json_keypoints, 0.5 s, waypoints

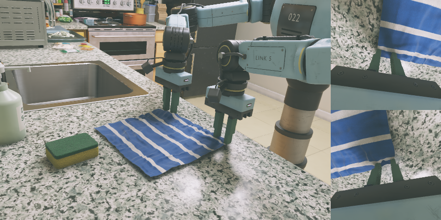R 443 -41 933, 0 0 -100, 40 -91 0, 24. L 357 145 931, 0 0 -100, 41 -91 0, 24. Camera 684 697 1255, -27 -88 -39, -96 26 8
{"right": {"points": [442.8, -41.0, 1052.9, 434.3, -21.2, 932.8, 452.1, -61.4, 932.9]}, "left": {"points": [356.8, 145.3, 1051.5, 365.5, 125.4, 931.4, 347.7, 165.6, 931.5]}}

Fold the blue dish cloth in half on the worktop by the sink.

{"right": {"points": [442.8, -40.2, 1044.7, 434.6, -20.3, 924.6, 452.3, -60.5, 924.8]}, "left": {"points": [356.8, 144.7, 1045.1, 365.7, 124.7, 925.1, 347.8, 164.9, 925.1]}}
